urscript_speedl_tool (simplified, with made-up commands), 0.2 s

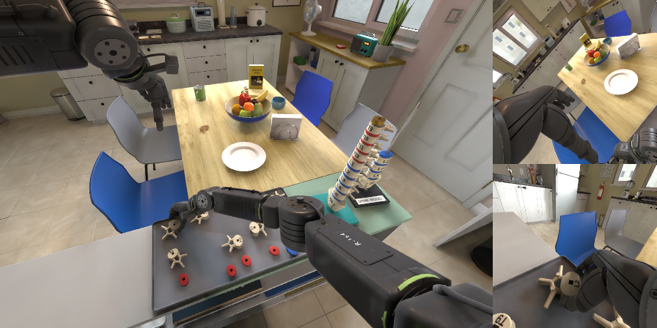R -251 636 347, -37 85 -39, -73 0 68, 25, tips 13 14 104, 12 65 105, 5 37 57, -8 34 52, -17 33 47. L -188 228 397, 0 100 0, 14 0 -99, 81, tips 13 10 103, 18 -89 104, 3 -90 105, -11 -90 102, -24 -88 86. Base. Head -8 44. Camera 663, 0 70 72, 100 0 0

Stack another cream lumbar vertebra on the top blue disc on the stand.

right: speedl(in_tool([0.035, -0.029, -0.062, -0.06, 0.00, 0.11]), a=5)
right: rq_move(223)
right: set_thumb([0.000, 0.000, 0.000])
right: set_index([0.000, 0.000, 0.000])
right: set_middle([0.000, 0.000, -0.012])
right: set_ring([0.000, 0.000, -0.007])
right: set_little([-0.004, 0.003, -0.006])
left: speedl(in_tool([0.000, 0.000, 0.000, 0.00, 0.00, 0.00]), a=5)
left: rq_move(0)
left: set_thumb([0.000, 0.000, 0.000])
left: set_index([0.000, 0.000, 0.000])
left: set_middle([0.000, 0.000, 0.000])
left: set_ring([0.000, 0.000, 0.000])
left: set_little([0.000, 0.000, 0.000])
set_base([0.000, 0.000, 0.00])
set_head([0.00, 0.00])
